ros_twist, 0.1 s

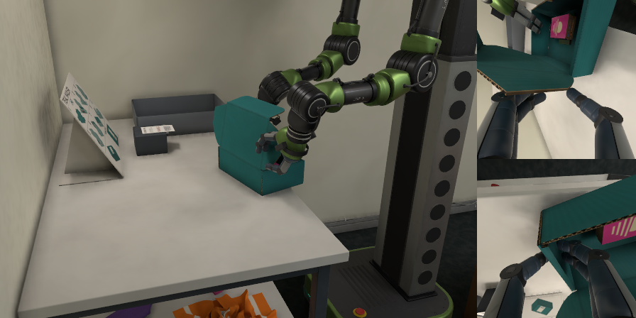R 513 -99 854, 35 8 -93, -5 100 7, 3, tips 0 -10 144, 12 7 144, -12 13 146. L 547 189 932, 28 -77 -58, -20 54 -82, 30, tips 0 24 146, 12 -23 147, -12 -23 147. Base. Camera 932 1227 1375, -26 -89 -38, -96 28 0

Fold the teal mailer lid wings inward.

right_twist: {linear: {x: 0.000, y: 0.000, z: 0.000}, angular: {x: 0.00, y: 0.00, z: 0.00}}
right_gripper: {position: 0.000}
right_thumb: {thumb_x: 0.000, thumb_y: 0.000, thumb_z: 0.000}
right_index: {index_x: 0.000, index_y: 0.000, index_z: 0.000}
right_middle: {middle_x: 0.000, middle_y: 0.000, middle_z: 0.000}
left_twist: {linear: {x: -0.065, y: 0.023, z: -0.006}, angular: {x: 0.72, y: -0.15, z: -0.11}}
left_gripper: {position: 0.031}
left_thumb: {thumb_x: 0.000, thumb_y: 0.000, thumb_z: 0.000}
left_index: {index_x: 0.000, index_y: 0.000, index_z: 0.000}
left_middle: {middle_x: 0.000, middle_y: 0.000, middle_z: 0.000}
cmd_vel: {linear: {x: 0.000, y: 0.000}, angular: {z: 0.00}}
